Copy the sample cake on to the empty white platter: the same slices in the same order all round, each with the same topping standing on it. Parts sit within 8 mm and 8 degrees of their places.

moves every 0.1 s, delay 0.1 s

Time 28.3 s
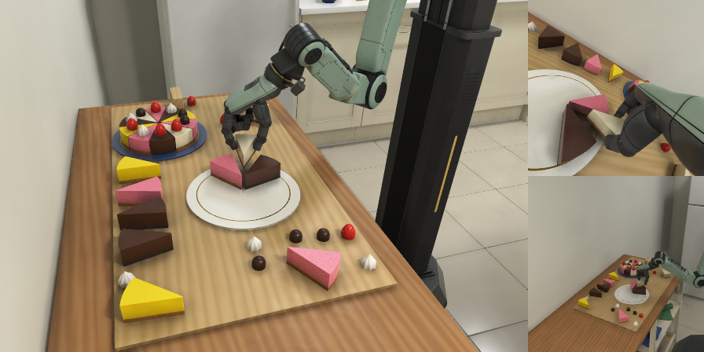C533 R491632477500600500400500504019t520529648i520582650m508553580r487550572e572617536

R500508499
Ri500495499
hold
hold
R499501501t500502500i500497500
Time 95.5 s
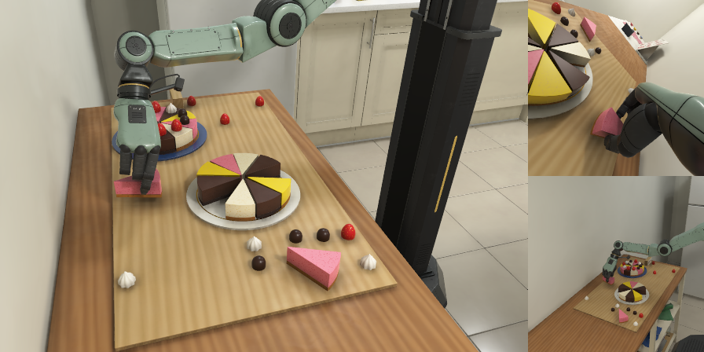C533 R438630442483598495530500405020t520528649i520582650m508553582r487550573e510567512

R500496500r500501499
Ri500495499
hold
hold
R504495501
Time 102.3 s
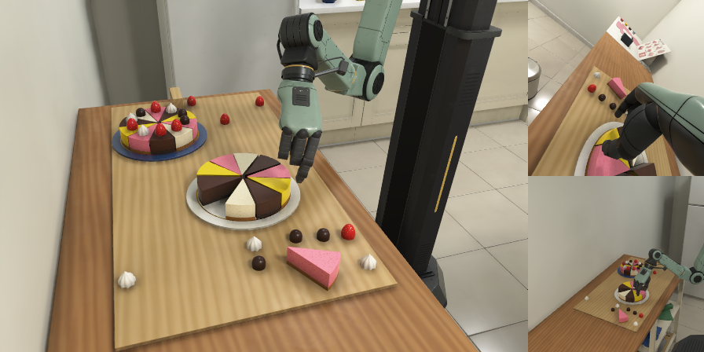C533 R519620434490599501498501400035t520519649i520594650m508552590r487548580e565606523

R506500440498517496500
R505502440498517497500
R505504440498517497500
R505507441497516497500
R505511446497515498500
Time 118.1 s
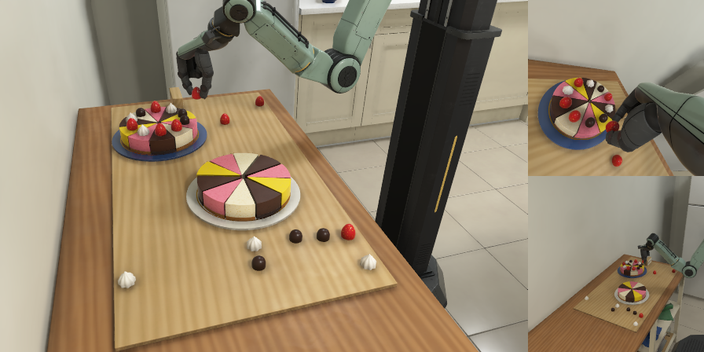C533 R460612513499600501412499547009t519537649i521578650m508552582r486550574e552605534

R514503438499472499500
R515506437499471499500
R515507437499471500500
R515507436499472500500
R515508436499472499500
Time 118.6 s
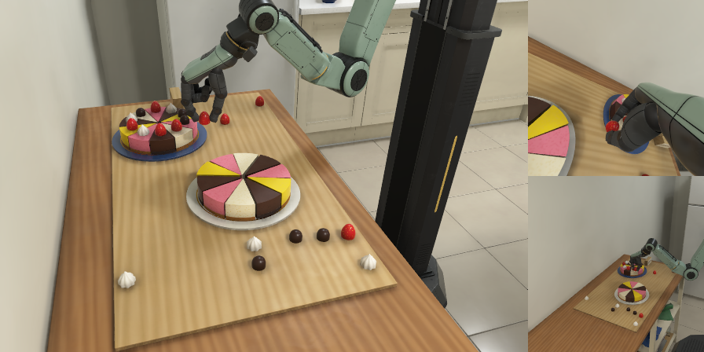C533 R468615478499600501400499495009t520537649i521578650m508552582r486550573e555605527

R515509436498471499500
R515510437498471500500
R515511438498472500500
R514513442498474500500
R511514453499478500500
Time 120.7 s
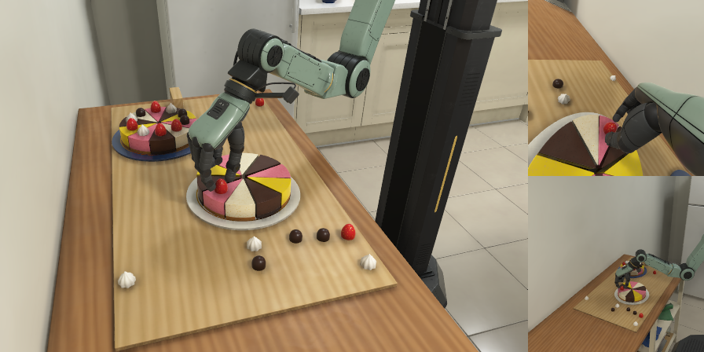C533 R479623435499600500426499433018t520531649i520584650m508552583r486549574e552600516

R509486480500493500500i499502500m500499504r500499505
R515496467501488500500m500500503
R520503456500484500500m500500503r500500502
R523508450500482499500
R524511448499481499500m499501502
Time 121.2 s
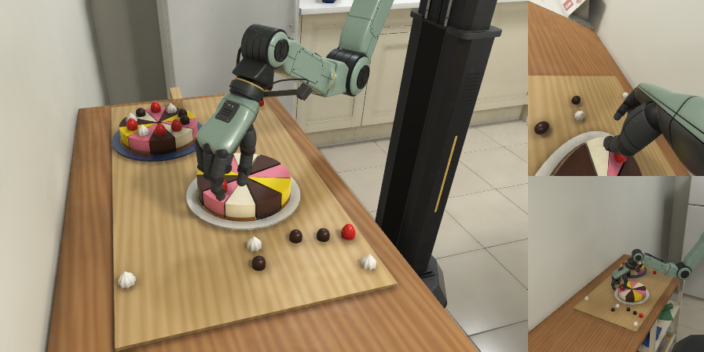C533 R488621415500600501444501417023t520526649i519586650m508551588r486548579e550595506

R523515450499482500500
R521517454499484500500
R516517465499487500500
R510516478498492500500
R505510490498496500500
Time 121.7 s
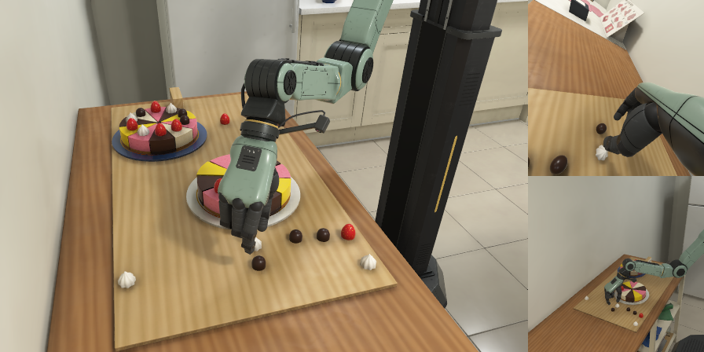C533 R498630394500600501468501405024t520526649i519586650m508552589r486549579e549587495

hold
R500500500
hold
R499502500t500504500i501496500
R499510500t500507500i501493500
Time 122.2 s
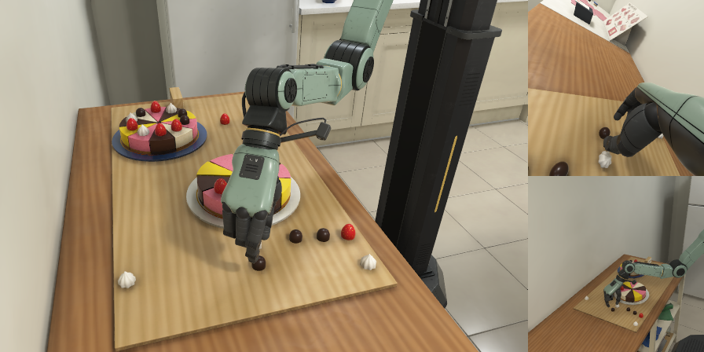C533 R498631393500600500469500405023t520527649i520586650m508552589r486549579e549587495

R500518500
R500519500t500506500i501493500
R500514500t500506500i501493500
R500509500i501494500
R500506500t500506500i500493500
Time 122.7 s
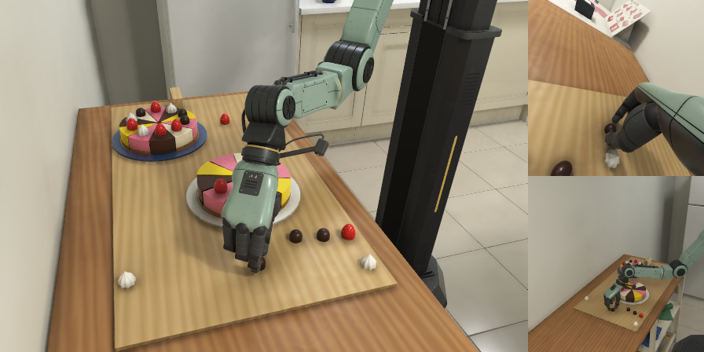C533 R498639393500600500469500405009t520536649i521575651m508552589r486549579e549588495

Rt500503499i500497499
Rt500505498i500496498m500500498r500500498
Rm500500496r500500496
hold
Rm500500496r500500497
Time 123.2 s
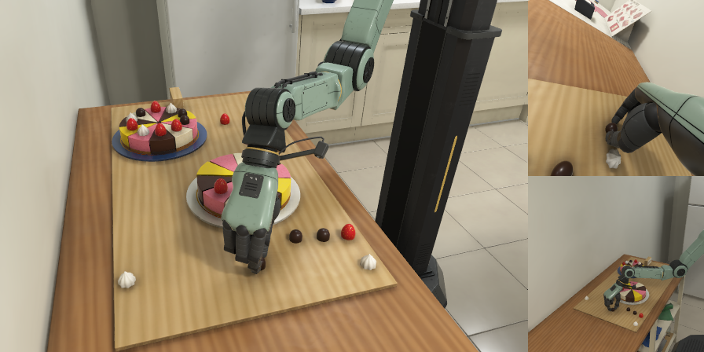C533 R498639393500600500469500405008t520536649i521574650m508553586r486549576e549588495

Rm500500497r500501497
hold
hold
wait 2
R500498501
R500494501
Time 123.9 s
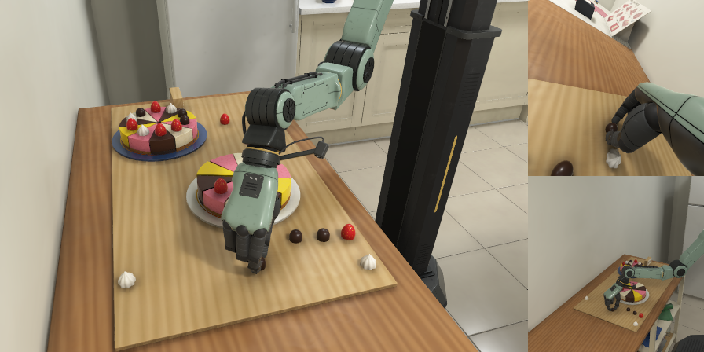C533 R498639393500600500469500405008t520536649i521575650m508553583r486550573e549588495

R499488500
R500484500
R500483500
R500485500
R500491500
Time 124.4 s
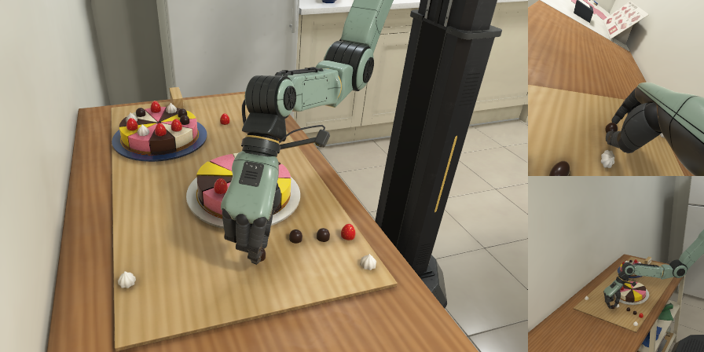C533 R498632393500600500469500405008t519536649i521575650m508553583r486550573e549587495

hold
R500500500
hold
R500499502
R498492512
R494485525
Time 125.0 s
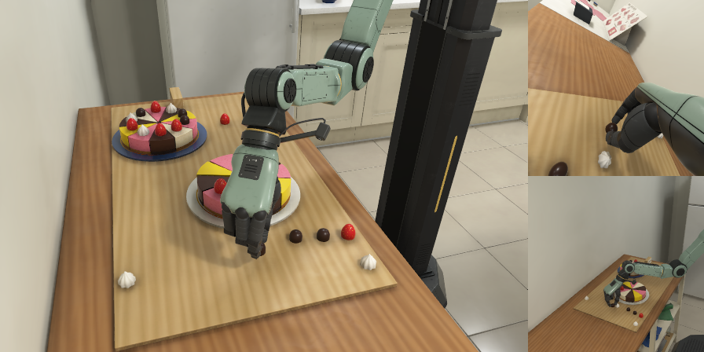C533 R498630394500600500469500405008t519536649i521575650m508553583r486550573e549588496

R489482541
R487484554
R486489558
R487496555
R490504544
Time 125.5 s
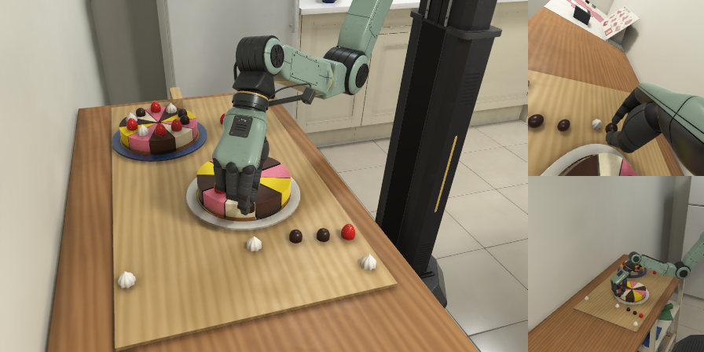C533 R492622419499600499469499405008t519536649i521575650m508553583r486550573e550597512

R493510531
R496513516
R498512505
R500508501
R500503500
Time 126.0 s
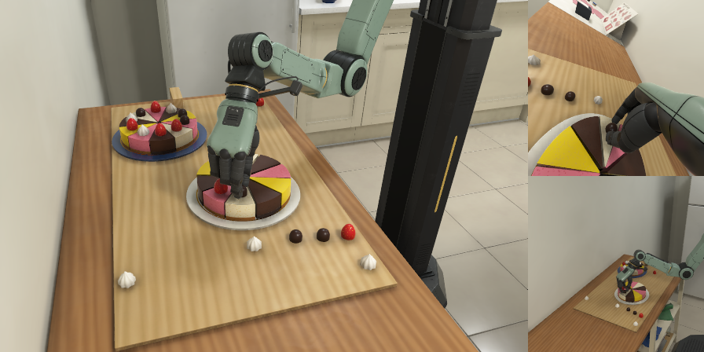C533 R489628430500600499469500405008t519536649i521575650m508553583r486550573e551600518

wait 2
R500501500t500502500i500498500
Rt499500500i500499500
R500501500t500499500i500501500
hold
R500499500t501499500i500502500
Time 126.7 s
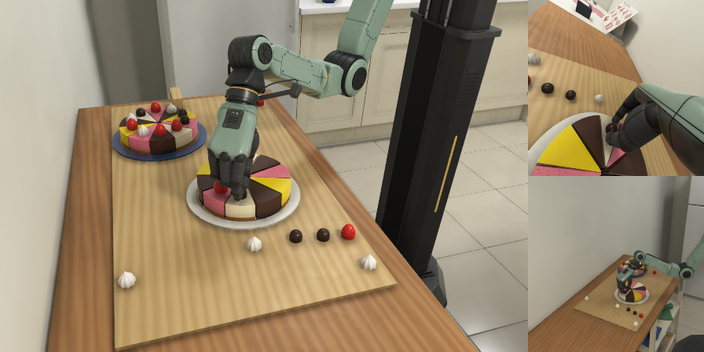C533 R489628431500600500469500405010t519535649i521576650m508553583r486550573e551600517

R500496500t501498500
R500488499t500495500i499506500
R502482498t500492500i499509500m500500503r500499503
R510486493m500499504r500499505
R520494487m500499504r500499505
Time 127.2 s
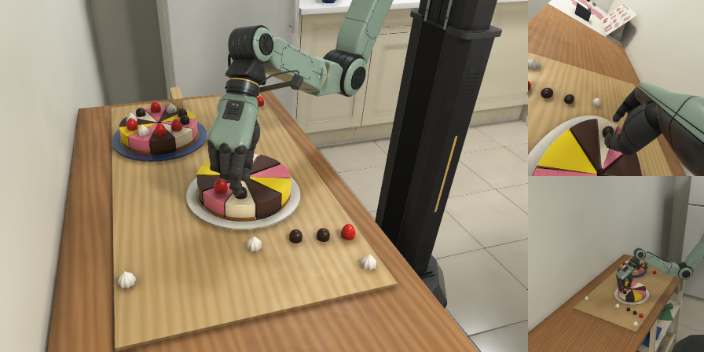C533 R491622429500600499469499405021t519528649i520584650m508552586r486549576e551599516

R531502479m500500503
R538508472i499500500m500501502r500500502
R541514470m500501502
R539516472
R530515479
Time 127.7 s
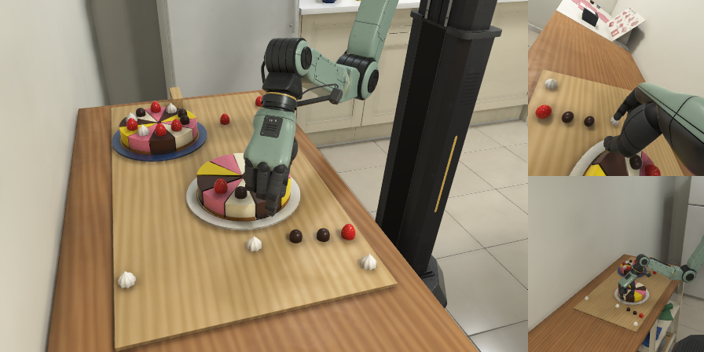C533 R511627415500600500469500405024t519526649i520586650m508552589r486548579e560601512

R519513487
R509508494
R503503499
hold
hold
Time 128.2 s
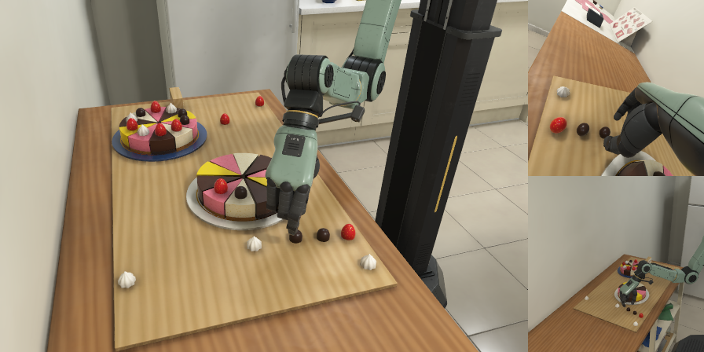C533 R516631411500600500469500405024t519526649i520586650m508552589r486548579e562601512

R500509500t500502500i500497500
R500518500t500505500i501494500
R500519500t500505500i501494500
R499515500t500505500i501494500
R500510500t500504500i500494500
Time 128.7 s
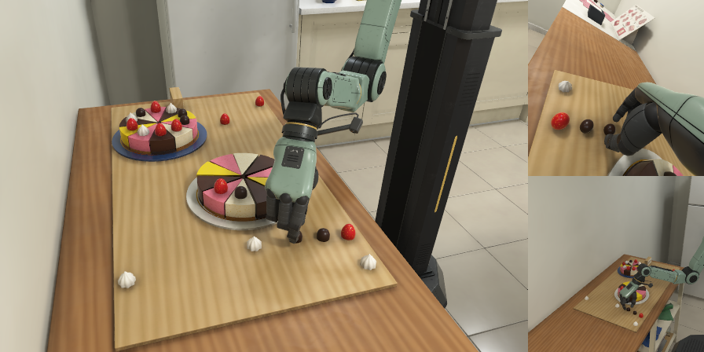C533 R516638411500600500469500405016t520531649i521580650m508553589r486548579e563602513

R500506500t500504500i500494500
R500502500t500504500i501494500
Rt500499500
Rt500503499i501495499m500500499r500500499
Rt500504499m500500496r500500497
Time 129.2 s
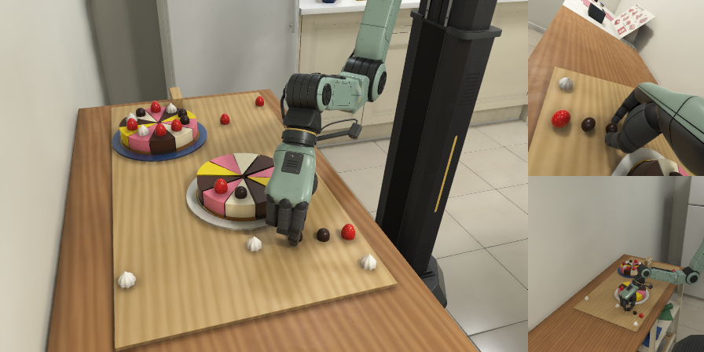C533 R516640411500600500469500405011t520533649i521574651m508553589r486548579e563602514

Rt500507499i500495499r500500496
Rm500500496
Rt500505499m500500497r500501497
Rt501505499m500500497
hold
R500500500
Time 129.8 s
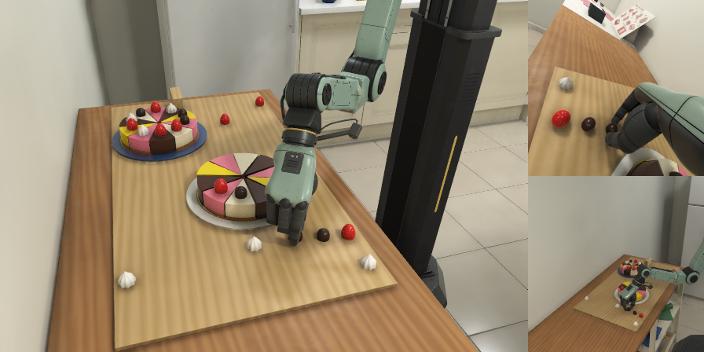C533 R516640411500600500469500405010t519534649i521574651m508553583r486549574e563602514

R500497500
R500493500
R500487500
R500484500
R500484500
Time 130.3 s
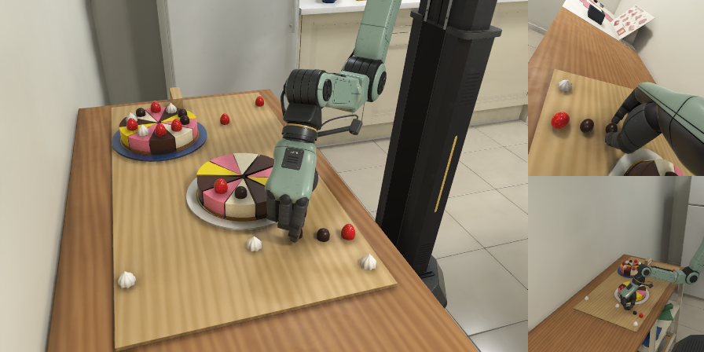C533 R516636411500600500469500405010t520534649i521574651m508553583r486549574e563602513

R500485500
R500491500
hold
hold
R494490508500498500500
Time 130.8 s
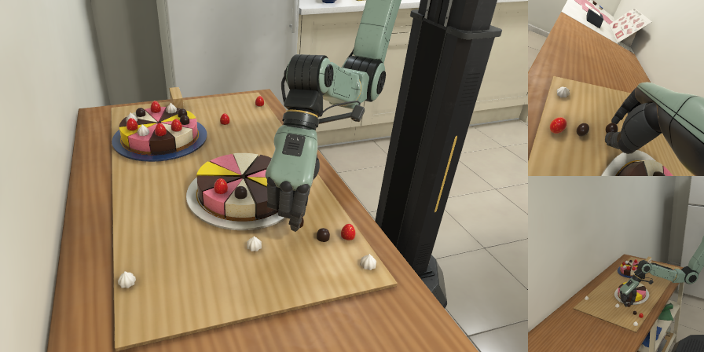C533 R516631411500600500469500405010t520534649i521574651m508553583r486549574e562601512

R487479518500495500500
R479474530500491500500
R473475540501489500500
R469482545501487500500
R467491546501486499500
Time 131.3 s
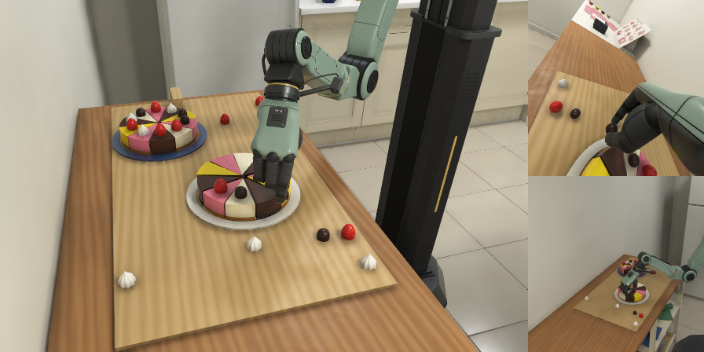C533 R506620426499600500483499401010t520534649i521574651m508553583r486549574e555601516

R465497549501486499500
R464501552501485499500
R464505553501485499500
R466509550501486500500
R473514539501489500500
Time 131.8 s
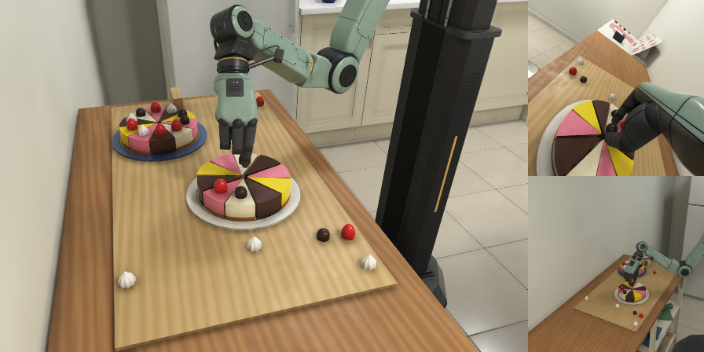C533 R487620453500600500511500401010t520534649i521574651m508553583r486549574e543599526

R482517526501492500500
R491516513501496500500
R498513504
R500508500
hold
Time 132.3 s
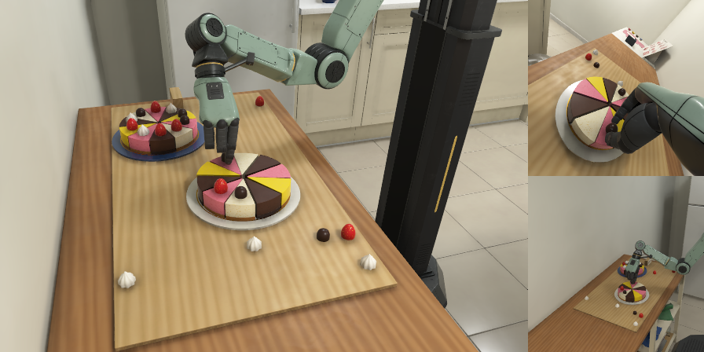C533 R480628463500600500521500402010t520534649i521574651m508553583r486549574e541599528

hold
Rt501504499i501496499r500500499
R500501500t500501500i500499500r500500499
Rt500499500i500501500r500500501
Rr500500501
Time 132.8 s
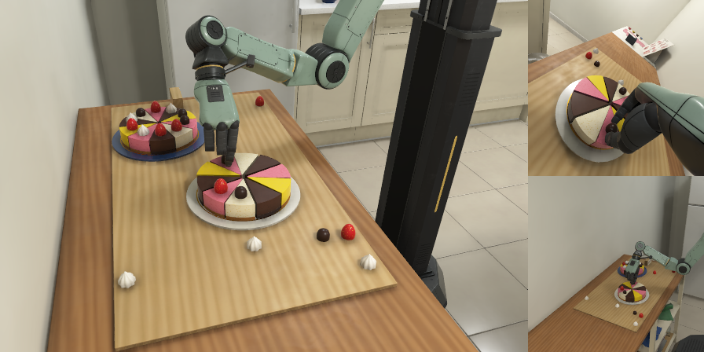C533 R480628463500600500520500402011t520533649i521575651m508553583r486549573e541599528

R500499500t500499500i500501500
R500496500t500499500i500501500
R501487501t500497500i499503500
R501478504500501500500t500494499i499508499m500500502r500500501
R502477515500504500500t500492500i499511499m500499504r500499503
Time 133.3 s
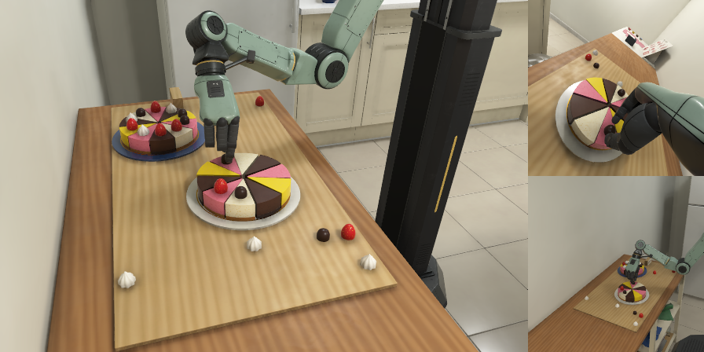C533 R481623464500600500520500402016t520530649i520578651m508553583r486549574e540599528

R505481529500508500500i499509499m500499504r500499504
R508488545500513500500t500497500m500499504r500499504
R510495555500516499500t500501500m500500503
R511499560500517499500m500501502
R511501561501517499500i500499500
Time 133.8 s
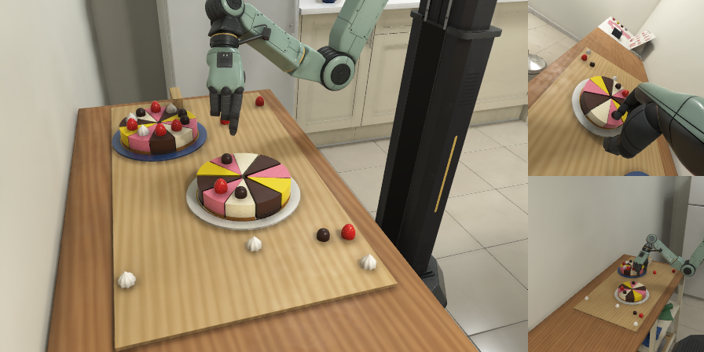C533 R485616488499600499495499400025t520525649i520587650m508552589r486548579e551605540

R511504561501517499500
R511505561501517500500
R512506562501517500500
R512507561501517499500
R511508561501517499500
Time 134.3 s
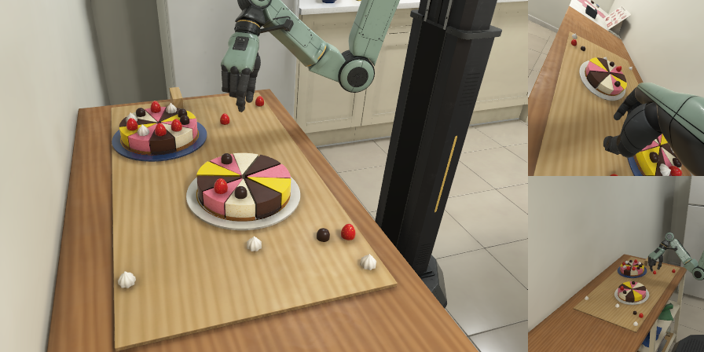C533 R491619522499600499463498407024t520526649i520586650m508553589r486548579e568611551

R511509561502518499500
R511510561502518499500
R511512560502517499500
R511514558502516499500
R510515555502515500500
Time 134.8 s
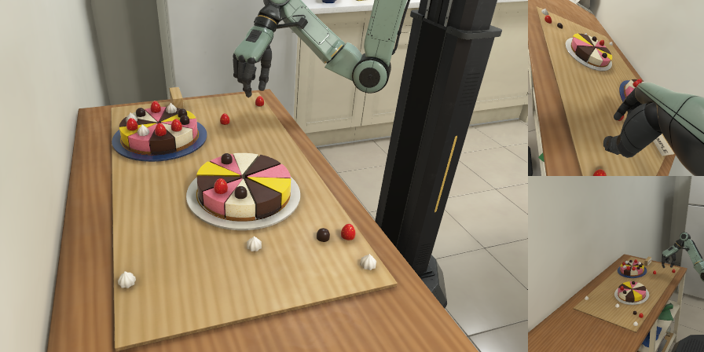C533 R497624555500600499435499424024t520526649i520586650m508553589r486548579e580612553

R507516543502512500500
R505515528502508499500
R503510514501504499500
hold
hold
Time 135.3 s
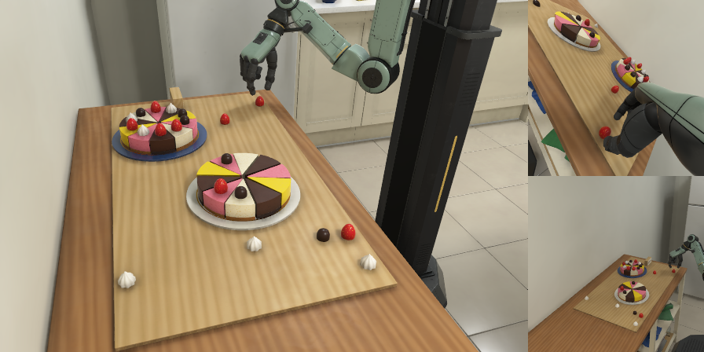C533 R499630568500600499426499433024t520526649i520586650m508553589r486548579e583612552

hold
R500510501501500500500t500504500i500497500
R500519502t500505500i500495500
R500520502t500505500
R500515501t499505500i500495500
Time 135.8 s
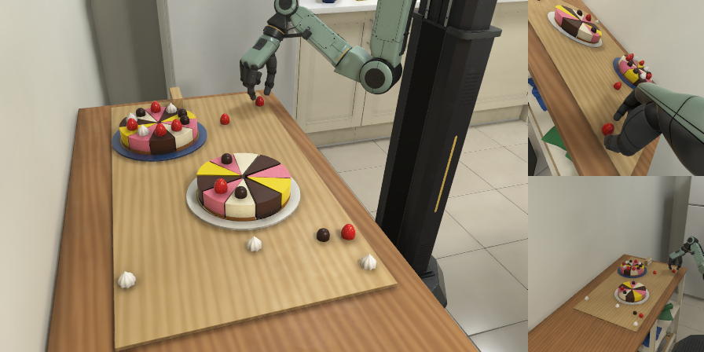C533 R499636569500600500426500433018t520530649i520583650m508553589r486548579e585612551

R500510500t500504500i501495500
R500506500t500505500i501495500
Rt500505500i501495500
Rt500505500i500495500
Rt500502499i500497499
Rt500503499i500497499m500500497r500501497
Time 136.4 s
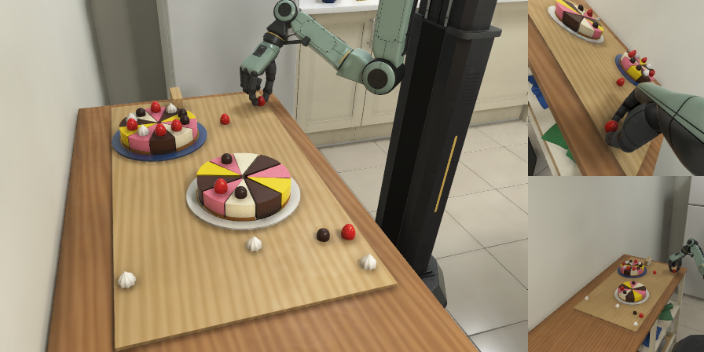C533 R499639569500600500426500433010t520535649i521577651m508553589r486548579e586612550

Rm500500496r500500496
Rt500506499i500495499
Rm500500496r500501497
hold
hold
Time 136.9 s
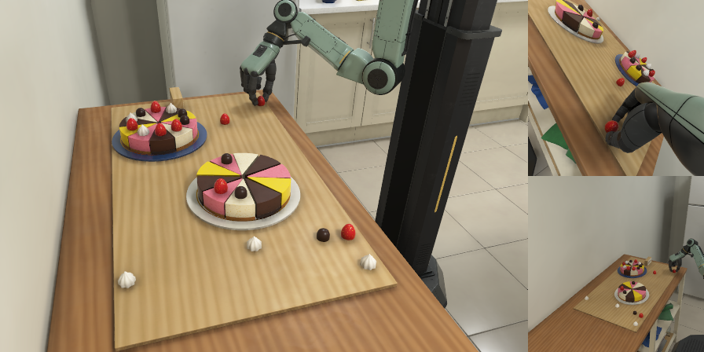C533 R499639569500600500426500433010t519536649i521577650m508553583r486550574e586612550

hold
R500497500
R500493500
R500487500
R500484500
R500484500
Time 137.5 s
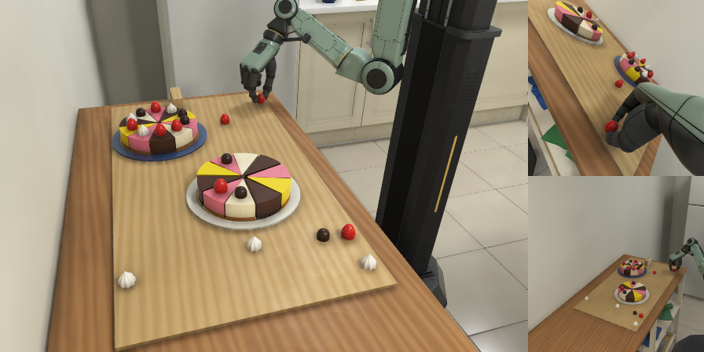C533 R499635569500600500426500433010t519536649i521577650m508553583r486550574e585612551

R500486500
R500491500
hold
hold
hold
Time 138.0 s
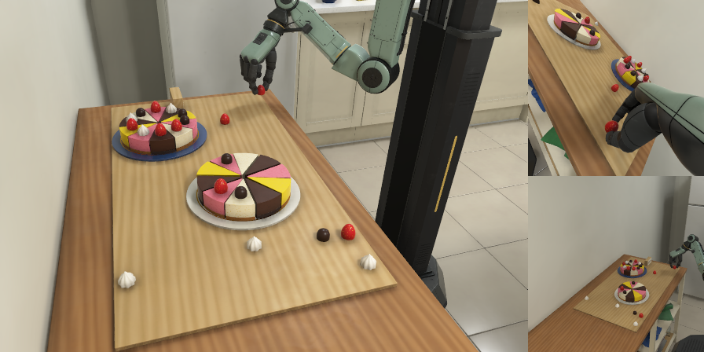C533 R499630569500600500426500433010t519536649i521577650m508553583r486550574e583612552

R500493488
R500487474
R501486460
R501487450
R501490447
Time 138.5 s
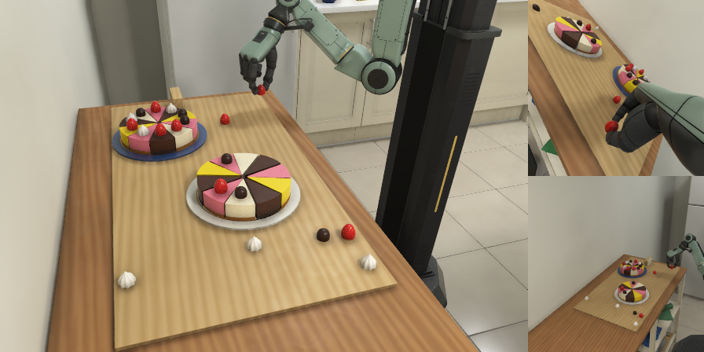C533 R499625553500600501426501433010t519536649i521577650m508553583r486550574e587612550

R500492449
R500494451
R500495452
R501496452
R501497452
